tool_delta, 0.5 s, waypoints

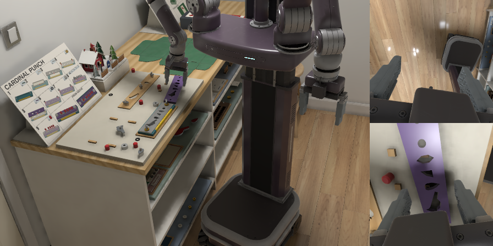R -114 976 1773, -12 99 6, 97 13 -20, 71. L 334 707 1038, 0 100 0, -80 0 60, 94. Base. Camera 1048, -4 56 83, 100 7 0

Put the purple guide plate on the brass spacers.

R502499533501498499497 L500501500 B500500500
